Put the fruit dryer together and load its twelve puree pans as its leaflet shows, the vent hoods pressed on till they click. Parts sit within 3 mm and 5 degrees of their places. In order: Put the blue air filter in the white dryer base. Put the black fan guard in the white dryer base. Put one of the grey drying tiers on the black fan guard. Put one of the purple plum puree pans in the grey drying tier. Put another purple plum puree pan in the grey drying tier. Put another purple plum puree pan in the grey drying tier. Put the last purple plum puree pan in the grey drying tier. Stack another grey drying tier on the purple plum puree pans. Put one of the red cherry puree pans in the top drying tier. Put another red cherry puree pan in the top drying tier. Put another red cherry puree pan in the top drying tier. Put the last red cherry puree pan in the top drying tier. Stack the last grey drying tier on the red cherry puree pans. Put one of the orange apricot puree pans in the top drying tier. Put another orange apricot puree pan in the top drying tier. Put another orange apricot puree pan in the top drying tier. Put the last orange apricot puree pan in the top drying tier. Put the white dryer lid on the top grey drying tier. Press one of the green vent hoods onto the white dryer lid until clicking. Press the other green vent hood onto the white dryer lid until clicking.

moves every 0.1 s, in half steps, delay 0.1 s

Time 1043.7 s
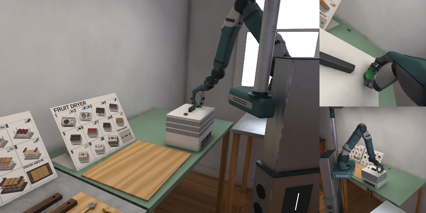C515 R561588594498600502435497576025t515524624i524565625m505563625e602453552

R500494502
hold
R500496500
hold
hold
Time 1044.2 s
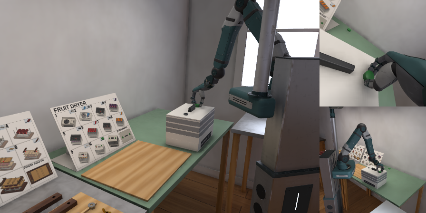C515 R561587594498600502435497576025t515524624i524565625m505563625e602452551

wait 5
R500504500
R500506500
R500506500
hold
hold
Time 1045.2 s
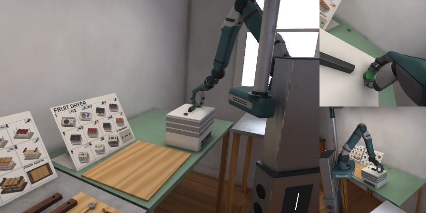C515 R561588594498600502435497576025t515524624i524565625m505563625e602453552

Rt503528491i498487496m501487494
Rt501510498i499496499m500495498
Rt500499500i500501500m500501500
R500504500t500497500i500503500m499503500
Rt500496500i500505500m499505500
Rt500488499i500517500m500517500
Rt500487499i500513500m501515500
Rt500488500m502510500
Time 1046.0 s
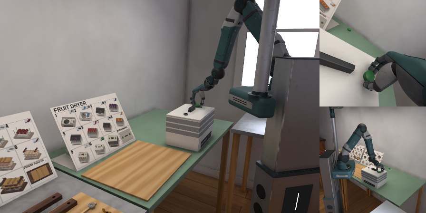C515 R561588594498600502435497576038t515519624i525572625m504571625e602453552

Rt500493500i499502500
hold
R500498500t500499500
R500492500t500501500
R500482500t500503501
